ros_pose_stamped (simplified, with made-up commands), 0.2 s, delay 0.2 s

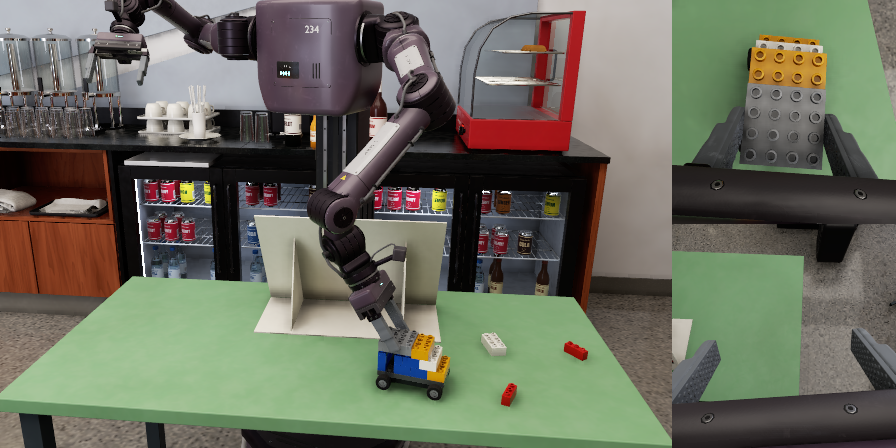R 345 -395 545, 60 28 -75, 46 -89 4, 110. L 455 385 93, -7 53 -84, 99 11 -1, 63. Base. Camera 1428 721 633, -86 -42 -29, -44 90 1
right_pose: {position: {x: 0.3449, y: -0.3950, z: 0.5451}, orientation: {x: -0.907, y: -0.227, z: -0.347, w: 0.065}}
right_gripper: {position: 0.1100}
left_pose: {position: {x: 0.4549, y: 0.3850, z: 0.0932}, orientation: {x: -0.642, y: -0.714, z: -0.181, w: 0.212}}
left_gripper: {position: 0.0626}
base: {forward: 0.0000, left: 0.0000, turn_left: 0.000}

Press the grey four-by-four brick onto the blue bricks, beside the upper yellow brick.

right_pose: {position: {x: 0.3444, y: -0.3957, z: 0.5450}, orientation: {x: -0.907, y: -0.228, z: -0.348, w: 0.064}}
left_pose: {position: {x: 0.4549, y: 0.3829, z: 0.0836}, orientation: {x: -0.642, y: -0.715, z: -0.180, w: 0.208}}
left_gripper: {position: 0.0516}
